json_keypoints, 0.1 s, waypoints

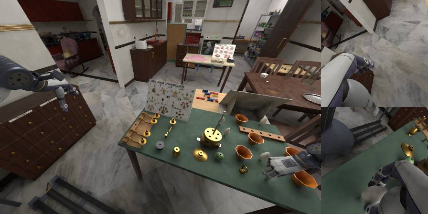R 336 -586 838, -1 -3 -100, 4 100 -3, 28, tips 14 24 124, 24 68 125, 6 67 126, -10 43 56, -22 42 51. L 541 419 1179, 9 1 -100, -98 -17 -9, 96, tips 15 12 123, 21 -106 124, 4 -106 125, -13 -107 122, -28 -104 102. Base. Head 0 40. Camera 135 0 1477, 77 0 -64, 0 -100 0
{"right": {"points": [337.4, -582.8, 958.4, 334.8, -609.9, 839.1, 336.5, -561.9, 837.8], "thumb": [14.2, 24.4, 124.1], "index": [23.8, 67.6, 125.2], "middle": [6.3, 67.2, 125.6], "ring": [-9.8, 42.8, 55.6], "little": [-21.9, 41.6, 50.6]}, "left": {"points": [529.4, 418.0, 1298.0, 483.7, 409.4, 1173.1, 597.4, 429.3, 1184.0], "thumb": [15.0, 12.0, 123.1], "index": [21.1, -105.7, 124.2], "middle": [4.0, -106.2, 125.3], "ring": [-12.5, -106.9, 121.5], "little": [-28.1, -104.4, 102.2]}, "base": [0.0, 0.0, 0.000], "head": [-0.002, 0.693]}

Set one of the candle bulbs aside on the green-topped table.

{"right": {"points": [338.0, -582.7, 958.1, 335.6, -602.5, 838.6, 336.8, -569.1, 837.7], "thumb": [15.2, 25.9, 123.6], "index": [23.8, 67.1, 124.8], "middle": [6.3, 66.7, 124.5], "ring": [-10.0, 42.7, 55.6], "little": [-21.5, 41.7, 51.0]}, "left": {"points": [529.4, 418.0, 1297.1, 482.6, 409.6, 1172.6, 596.5, 429.2, 1182.5]}}
